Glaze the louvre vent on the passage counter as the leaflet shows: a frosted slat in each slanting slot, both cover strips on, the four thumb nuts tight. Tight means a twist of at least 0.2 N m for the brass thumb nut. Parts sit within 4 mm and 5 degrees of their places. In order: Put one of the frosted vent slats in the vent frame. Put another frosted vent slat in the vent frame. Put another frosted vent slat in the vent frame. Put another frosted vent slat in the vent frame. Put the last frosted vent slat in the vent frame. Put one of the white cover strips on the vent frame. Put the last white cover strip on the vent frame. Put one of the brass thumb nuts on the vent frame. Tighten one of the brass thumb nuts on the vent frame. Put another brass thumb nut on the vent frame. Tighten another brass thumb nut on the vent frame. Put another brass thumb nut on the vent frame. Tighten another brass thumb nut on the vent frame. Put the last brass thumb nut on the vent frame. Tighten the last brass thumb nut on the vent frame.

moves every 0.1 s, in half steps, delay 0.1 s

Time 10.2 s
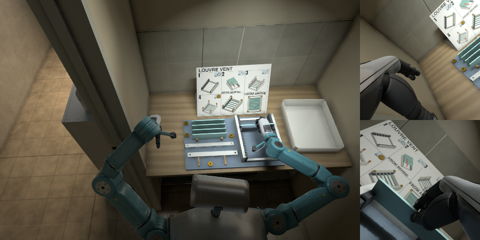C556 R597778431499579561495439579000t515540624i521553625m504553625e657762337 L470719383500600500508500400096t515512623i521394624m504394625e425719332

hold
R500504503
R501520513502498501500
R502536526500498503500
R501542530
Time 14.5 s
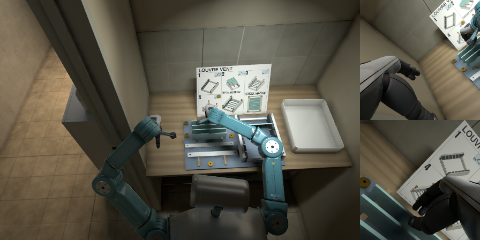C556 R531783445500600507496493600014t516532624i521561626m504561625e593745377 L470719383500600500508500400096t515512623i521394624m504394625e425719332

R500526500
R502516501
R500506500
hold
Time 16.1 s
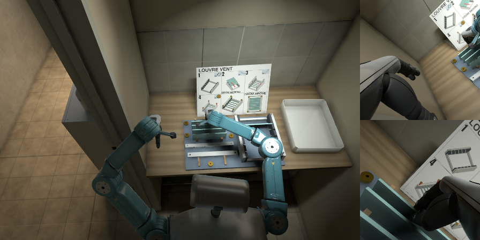C556 R531787445500600507496493600000t515540623i521553625m504554625e594747377 L470719383500600500508500400096t515512623i521394624m504394625e425719332

hold
hold
R500476500
R501450498
R506426495502500501500
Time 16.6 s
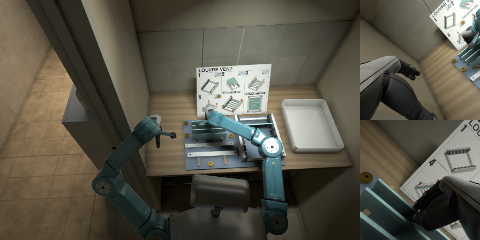C556 R531784445500600507496493600000t515539624i522552626m504553625e593745377 L470719383500600500508500400096t515512623i521394624m504394625e425719332

R517418490504500501500
R540428481511500498500e544462479
R563450469517502497500e578466472
R587474456522502496500
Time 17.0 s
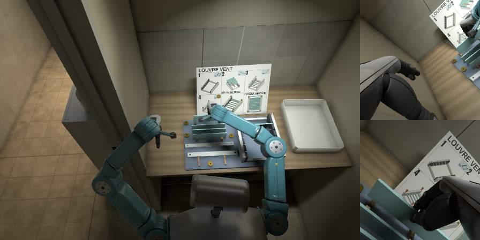C556 R535770443500599511496489599000t515539624i522552626m504553625e597739374 L470719383500600500508500400096t515512623i521394624m504394625e425719332

R599494449525502496500
R605500447527502497500
R606502442527502497500e619518444
R607504445528502495500e612520434
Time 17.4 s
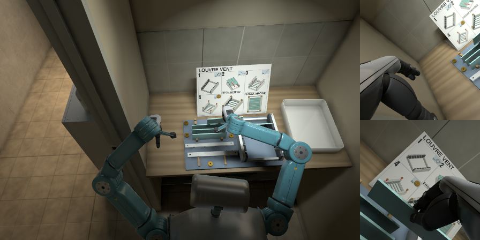C556 R558766432503595532497468595000t515539624i522552626m504553625e627739362 L470719383500600500508500400096t515512623i521394624m504394625e425719332

R605502447528502495500
R605504447528502495500
R603504447527502497500
R591504454524502497500
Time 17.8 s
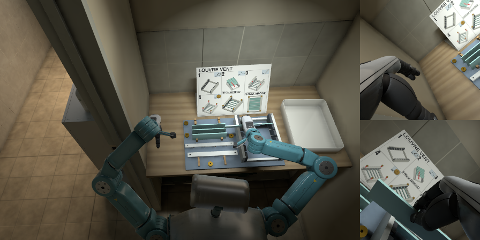C556 R577767422506587549497451587000t515539624i522552626m504553625e644745350 L470719383500600500508500400096t515512623i521394624m504394625e425719332

R575504462519502497500
R557504474514500498500
R540506484510500497500
R526514498507502497500
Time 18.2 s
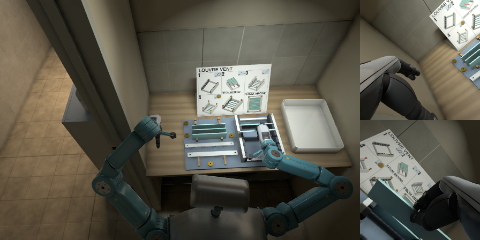C556 R594767414508578562496438578000t515539624i522552626m504553625e657757334 L470719383500600500508500400096t515512623i521394624m504394625e425719332

R515520510
R508514510
hold
hold
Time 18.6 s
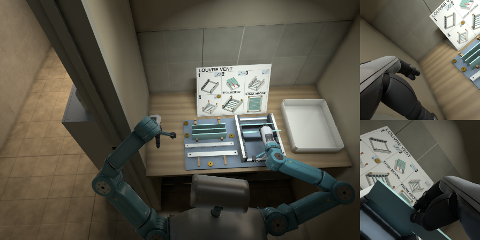C556 R598770415509576564496436577000t515539624i522552626m504553625e659760331 L470719383500600500508500400096t515512623i521394624m504394625e425719332

hold
R499500504499502502500
R500502507
R499508509500502500500
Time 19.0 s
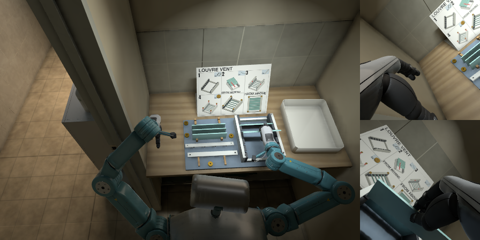C556 R598770416510576564497436577000t515539624i522552626m504553625e659760332 L470719383500600500508500400096t515512623i521394624m504394625e425719332

R499512509
R498514510
R498516510
R496516509500498503500
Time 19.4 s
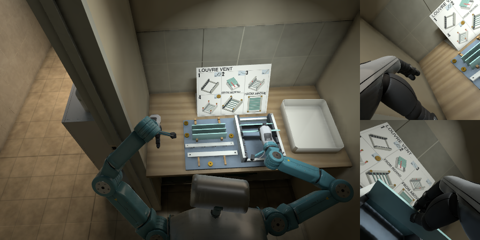C556 R597773418510576564497436577000t515539624i522552626m504553625e658760333 L470719383500600500508500400096t515512623i521394624m504394625e425719332

R494514508499496504500
R500512507500494507500
R504512508499494509500
R508514510500494510500
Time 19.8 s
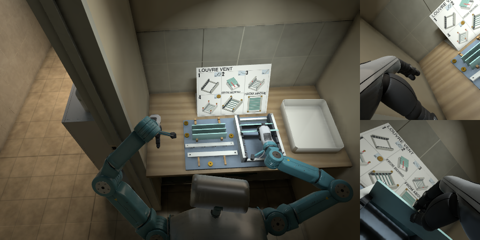C556 R597776419504577564498436577000t515539624i522552626m504553625e659762332 L470719383500600500508500400096t515512623i521394624m504394625e425719332

R506518512500494510500
R504512508
hold
R500500500
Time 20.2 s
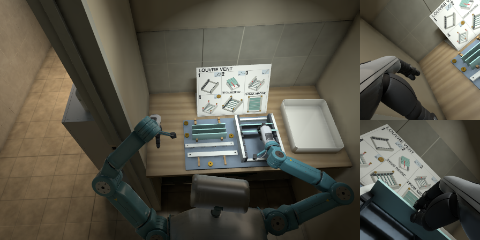C556 R598778421499577564499436577000t515539624i522552626m504553625e660764330 L470719383500600500508500400096t515512623i521394624m504394625e425719332

hold
R500504503
R501518513
R502536526500498503500e495500511
R501542530
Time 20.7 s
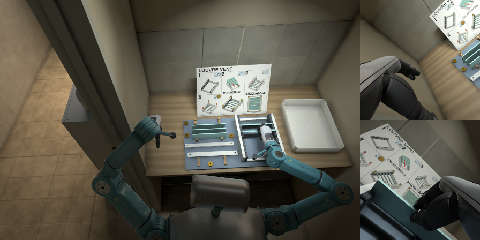C556 R598781423499577564499436577000t515539624i522552626m504553625e659764331 L470719383500600500508500400096t515512623i521394624m504394625e425719332

R499538526t503526488i498481491m501491495
R497524515t501509497i499493498m500497499
Rt500499500i501500500m500501500
Rt500499500i501501500
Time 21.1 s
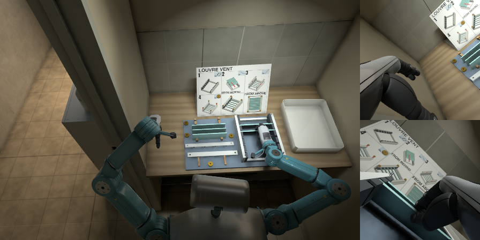C556 R598788428498577564499436577000t515539624i521553626m504554625e658764334 L470719383500600500508500400096t515512623i521394624m504394625e425719332

Rt500499499i501502499m500502499
Rt500498499i500502499m500502499
Rt500495500i500507500m500506500
Rt500494501i499507500
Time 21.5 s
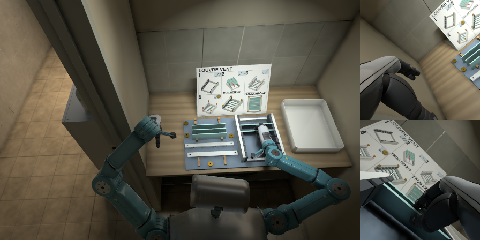C556 R598788427498577564499436577005t515536623i522555625m504556625e658764334 L470719383500600500508500400096t515512623i521394624m504394625e425719332

Rt500497501
Ri500502500
hold
hold
R501482488
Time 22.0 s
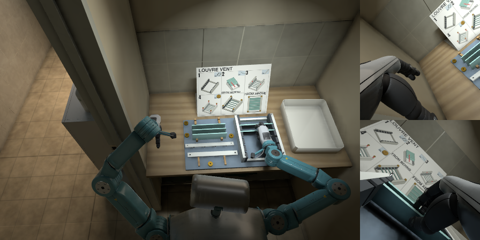C556 R598788427498577564499436577015t515532624i522562626m504561625e658764334 L470719383500600500508500400096t515512623i521394624m504394625e425719332

R502458480
R503436482
R500426493
R500434497
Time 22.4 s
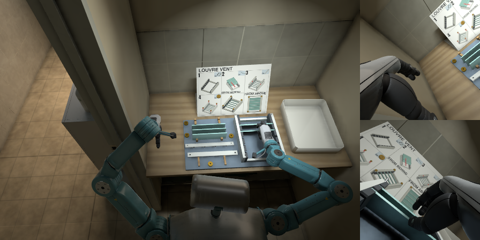C556 R598778424498577564499436577015t515532624i522562626m504561625e659762331 L470719383500600500508500400096t515512623i521394624m504394625e425719332

R498450499
R500472500
hold
hold
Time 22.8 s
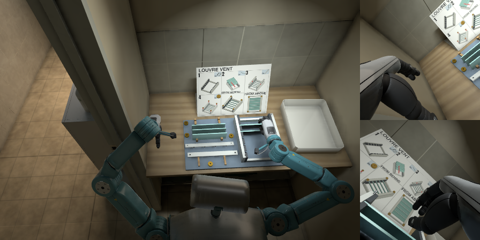C556 R598769424498577564499436577015t515532624i522562626m504561625e659760332 L470719383500600500508500400096t515512623i521394624m504394625e425719332

R500500500
R500498500
R500492500 L501492498e503500507
R501480498e498490499 L501480496e505494513
R501468496502500501500e498484499 L502468494e506484512
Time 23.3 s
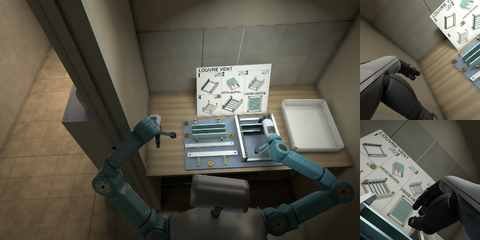C556 R598767424498577564499436577015t515532624i522562626m504561625e658759332 L470717382500600500508500400096t515512623i521394624m504394625e426718333

R501458496e497476498 L499458494502500501500e508472503
R501450498e496470499 L500452497e511462498
R500442500501500498500e493466500 L501444498e516456494
R501444498e493464500 L501444498e515456493
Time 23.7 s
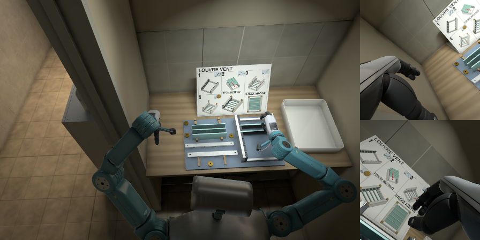C556 R598756423498576565499435576015t515532624i522562626m504561625e658753331 L470706381500600501507501400096t515512623i521394624m504394625e428711333

R501452498e495464497 L500452500e510458492
R500456500e495464497 L500456500e509460491
R497458500e494466498 L500458500e506462492
R500458500e495466497 L500458500e506462492
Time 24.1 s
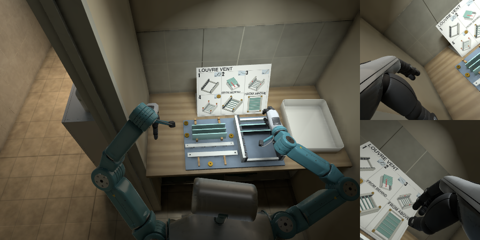C556 R598747423498576565498435576015t515532624i522562626m504561625e657747331 L470697381500600501508501400096t515512623i521394624m504394625e430704332

R500454500e493464495 L500454500e510460492
R500458500e493466495 L500458500e507462493
R502458501e492468497 L499458502e507462493
R500456503e492468497 L500456503e510460492
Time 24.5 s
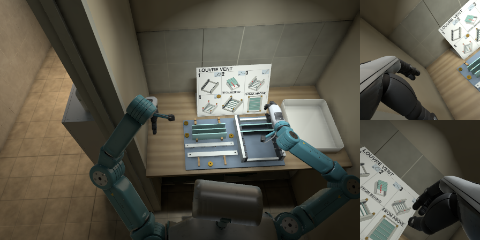C556 R598736423498576565499435576015t515532624i522562626m504561625e655738330 L470687381500600501507501400096t515512623i521394624m504394625e433693330

R500458500e491468499 L500458503e509462494
R499460502e491470499 L500458503e509462494
R499458502e490470500 L499456504e511460495
R500458503e490474500 L500458503e511460495
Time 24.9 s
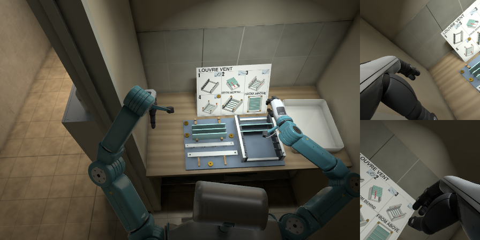C556 R598727424498576565499435576015t515532624i522562626m504561625e653732330 L470677382500600501508501400096t515512623i521394624m504394625e435684329

R500464503e490478500 L500464503500500500500e506466495
R500476503499500502500e488484499 L499476504e501472496
R499488502497500500500e489498502 L499486504e498482499
Re492510504 L498496503498500499500
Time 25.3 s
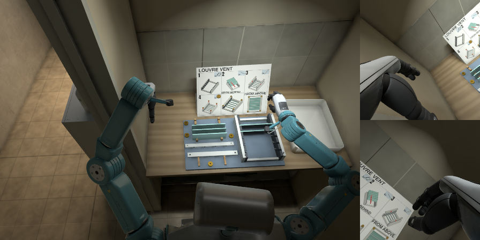C556 R598721424498577564499436577015t515532624i522562626m504561625e651729330 L470671382500600501508501400096t515512623i521394624m504394625e436678328

R499502502
L500500503500500500500
L501496498
hold
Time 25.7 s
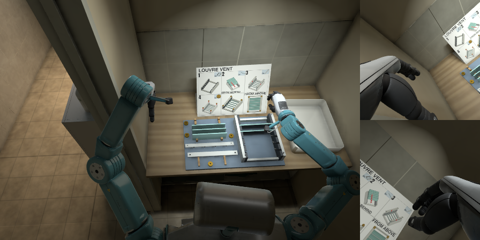C556 R598722424498577564499436577015t515532624i522562626m504561625e650730330 L470672383500600500508500400096t515512623i521394624m504394625e436678328

R492498501498500499500
R468498507493500500500
R440498512486500500500
R413496520477500498500
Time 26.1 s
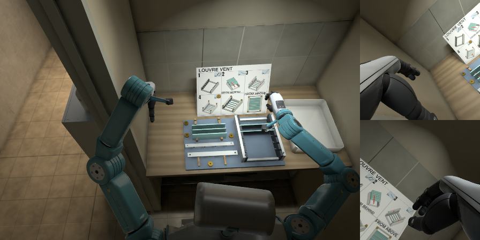C556 R592722425498580560499440580015t515532624i522562626m504561625e645730336 L470672383500600500508500400096t515512623i521394624m504394625e436678328

R395496522472500498500
R384496524470498498500e393464579
R382496522468498497500e387456567
R382498522468500497500e378458556
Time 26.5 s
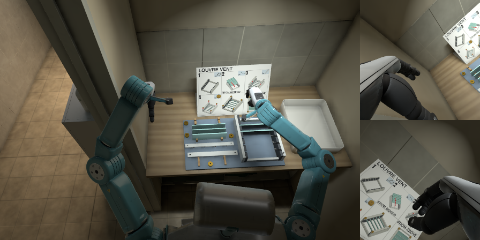C556 R571722430498590543498457590015t515532624i522562626m504561625e630725349 L470672383500600500508500400096t515512623i521394624m504394625e436678328

R386514523471500499500e380466543
R397542521474500499500e398482527 L500500500
R419570519480500498500
R441594515486498500500
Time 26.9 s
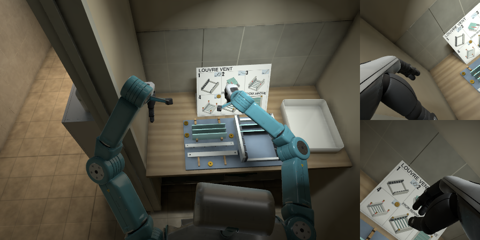C556 R548728433500597523497477597015t515532624i522562626m504561625e605718359 L470672383500600500508500400096t515512623i521394624m504394625e436678328

R459610510490498500500
R465614508492500501500
R465612508493500500500
R465612508493500500500
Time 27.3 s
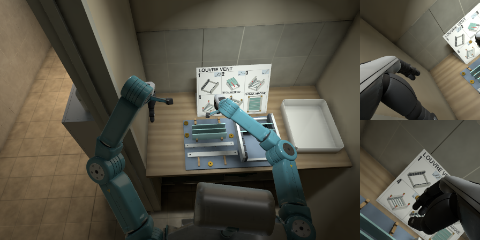C556 R539751435499599514497486599015t515532624i522562626m504561625e596727361 L470672383500600500508500400096t515512623i521394624m504394625e436678328

R470602508493500500500
R477582506493500500500
R481564503e478516497
R486550502497500500500e485512497
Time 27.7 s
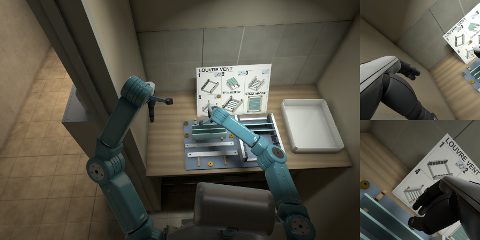C556 R533772437500600509496491600015t515532624i522562626m504561625e588736359 L470672383500600500508500400096t515512623i521394624m504394625e436678328

R492538504
R495534504
R498528503
R500516500
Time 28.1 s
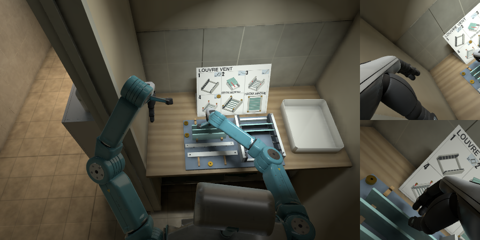C556 R531780437500600508496492600015t515532624i522562626m504561625e586739359 L470672383500600500508500400096t515512623i521394624m504394625e436678328

hold
R500500500
hold
R500502500
R500508500
R502516501
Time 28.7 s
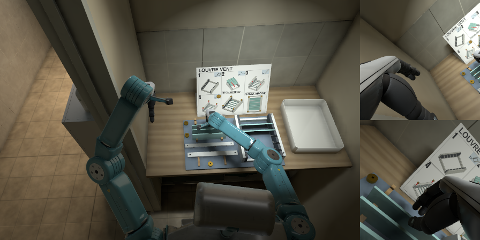C556 R531781437500600508496492600015t515532624i522562626m504561625e586740359 L470672383500600500508500400096t515512623i521394624m504394625e436678328

R500524500
R500528500
R500522500
R500512500
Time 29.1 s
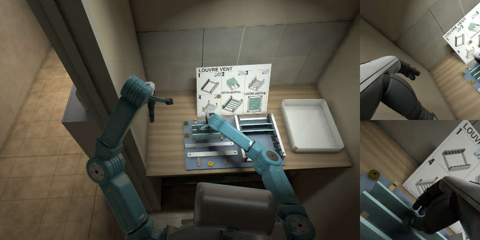C556 R531785438500600508496492600015t515532624i522562626m504561625e585742358 L470672383500600500508500400096t515512623i521394624m504394625e436678328

hold
hold
Rt500502500i499498500m500498500
Rt500505500i499494500m500495500
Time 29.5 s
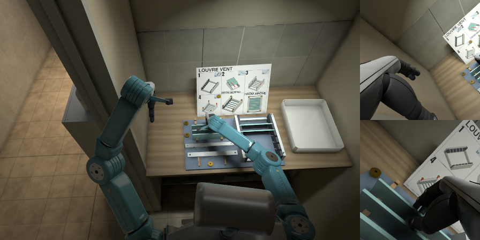C556 R531787438500600508496492600014t515532624i522562626m504561625e585743358 L470672383500600500508500400096t515512623i521394624m504394625e436678328

Rt500505500m500495500
Rt500505500i500494500m500495500
Rt500504500i500494500m500495500
Rt500504500i500494500m500495500
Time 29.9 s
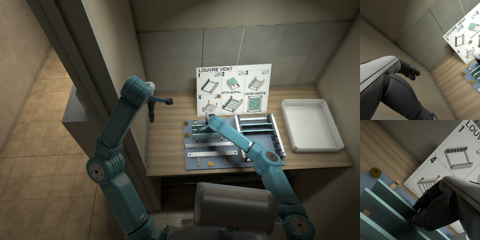C556 R531787437500600508496492600004t515537625i521556626m504556626e585743358 L470672383500600500508500400096t515512623i521394624m504394625e436678328

Rt500504498i500496498m500499499
Rt502519492i499488494m500495496
Rt504532484i498481489m501491494
Rt505535481i498477488m501489494
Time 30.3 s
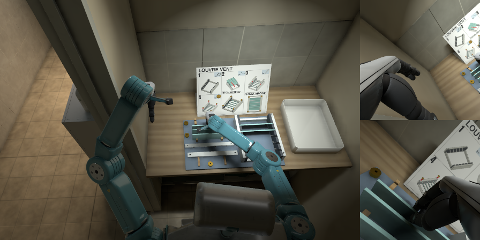C556 R531787438500600508496492600000t515539624i521553625m504554625e585743358 L470672383500600500508500400096t515512623i521394624m504394625e436678328

Ri498477488
Rm500489494
Rt504533482
Rm501488494
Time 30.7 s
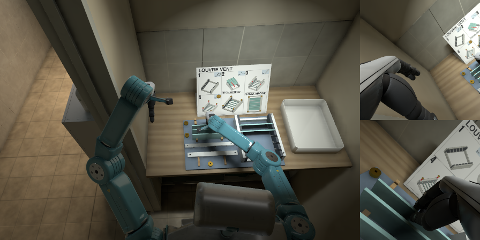C556 R531787438500600508496492600000t515540623i521553625m504554625e585743358 L470672383500600500508500400096t515512623i521394624m504394625e436678328

hold
R500498500
R500480500
R500456500
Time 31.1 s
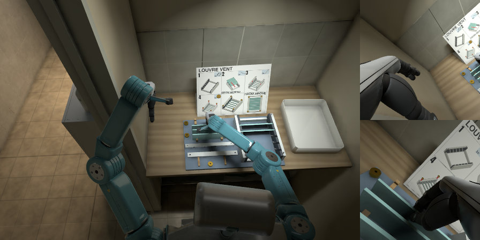C556 R531785438500600508496492600000t515540623i521553625m506554625e585742358 L470672383500600500508500400096t515512623i521394624m504394625e436678328

R505432496
R514416490503500500500
R537426479508500499500e560478505
R560446466516500499500
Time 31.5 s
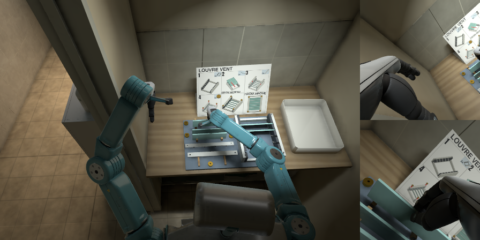C556 R535770435500599511496489599000t515540623i521553625m506554625e592737359 L470672383500600500508500400096t515512623i521394624m504394625e436678328

R584472454521500498500
R598492447525502496500
R604502441528502495500
R604504441528502495500e622520444
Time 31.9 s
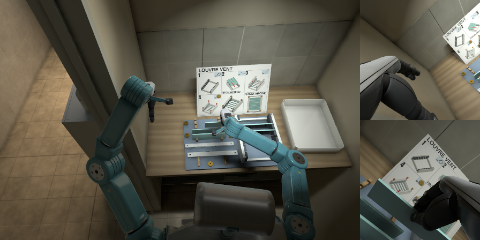C556 R554766425503596529497471596000t515540623i521553625m506554625e617742353 L470672383500600500508500400096t515512623i521394624m504394625e436678328

R607504441527502497500e617512433
R607504441527502497500e610508423
R604504441527502497500e604502414
R603506443528502495500e597492407
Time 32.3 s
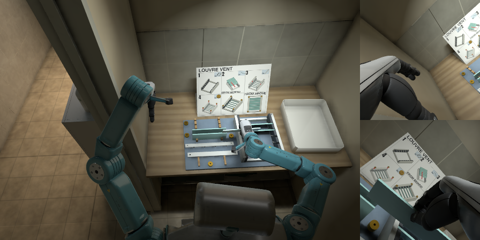C556 R577766413506587549497452587000t515540623i521553625m506554625e641744337 L470672383500600500508500400096t515512623i521394624m504394625e436678328

R593506448525502496500
R580504456519502497500
R562504467516500499500t506532483
R544506479511500498500
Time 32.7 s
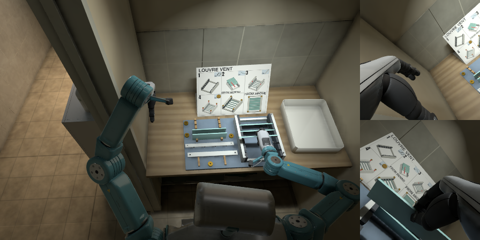C556 R594767404508578562496438579000t515540623i521553625m506554625e655740319 L470671383500600500508500400096t515512623i521394624m504394625e436678328

R528512495507500497500
R517520507503502500500
R509518509
R502508504500500500500
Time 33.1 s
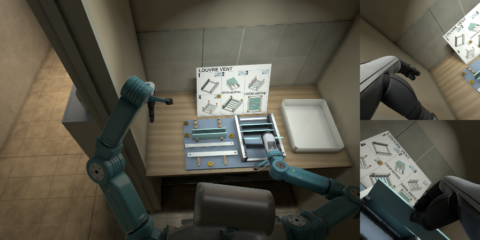C556 R598770404509576564496436577000t516540623i521553625m506554625e657740316 L470672383500600500508500400096t515512623i521394624m504394625e436678328

hold
hold
R501506508501500498500
R501512513504498498500
R501516513
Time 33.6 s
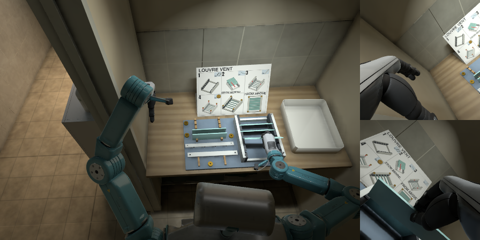C556 R598770405509576565496436576000t516540623i521553625m506554625e657740316 L470671383500600500508500400096t515512623i521394624m504394625e436678328

R499516512500498500500
R496516509499498502500
R494514508499496504500
R497510508500494507500
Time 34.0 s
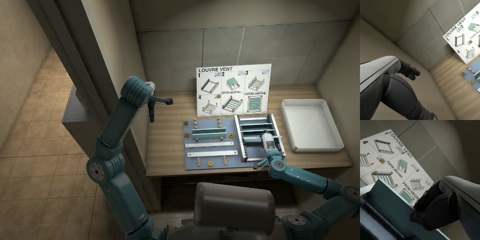C556 R598774408508575565494435576000t516540623i521553625m506554625e656742317 L470672383500600500508500400096t515512623i521394624m504394625e436678328

R504510508500494507500
R508514510500494510500
R506518512500496510500
R506512509
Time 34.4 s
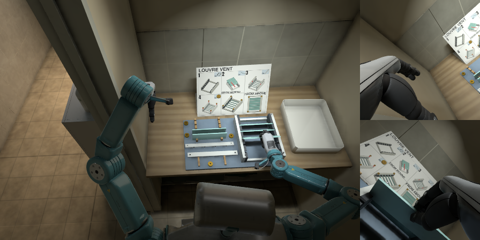C556 R598777410500576565495435576000t516540623i521553625m506554625e656742315 L470672383500600500508500400096t515512623i521394624m504394625e436678328

hold
hold
hold
R501520513502498501500
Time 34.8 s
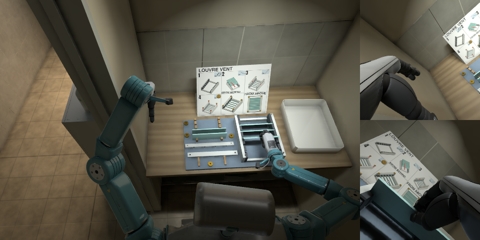C556 R599778410499576565496435576000t516540623i521553625m506554625e656743315 L470672383500600500508500400096t515512623i521394624m504394625e436678328

R502538526503498502500
R499546529504500501500e483524517
R499538526t504525488i499482491m499491495
R499522516t501509497i500494498m500497499
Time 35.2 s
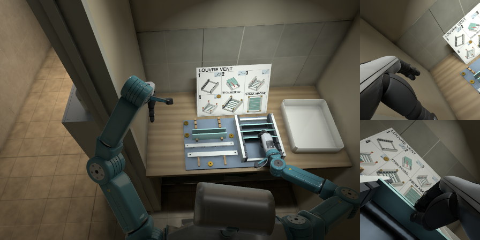C556 R599786415498574567496433574000t516540623i521553625m506554625e654746317 L470672383500600500508500400096t515512623i521394624m504394625e436678328

Rt500499500i500501500m500501500
Rt500499500i500501500
Rt500499500i500502500m501502500
Rt500498500i500502500m501502500
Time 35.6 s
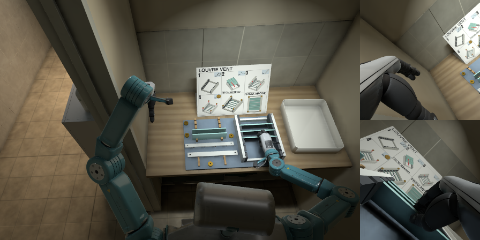C556 R599787417498574567496433574004t516537624i521556626m506556625e653748319 L470672383500600500508500400096t515512623i521394624m504394625e436678328

Rt500495500i500506500m500505500
Rt500495500
Ri500504500m498504500
hold
hold
